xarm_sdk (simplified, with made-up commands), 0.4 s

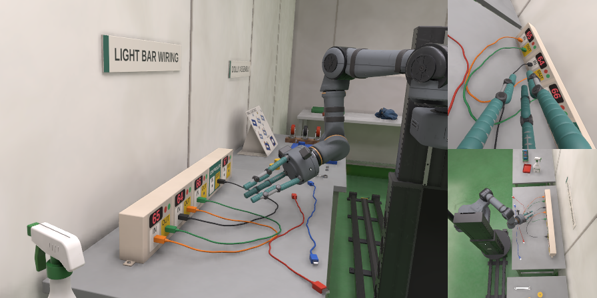R 159 -508 97, 61 -69 -40, 26 -30 92, 30. Base. Camera 1197 -297 442, -94 -27 -21, -28 96 4
arm.set_servo_cartesian([159.2, -508.1, 96.7, 113.4, -0.3, 41.2])
arm.set_gripper_position(197)
base.move(0.0, 0.0, 0.0)

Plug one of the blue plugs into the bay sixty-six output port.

arm.set_servo_cartesian([181.5, -458.1, 96.4, 113.3, -0.1, 59.7])
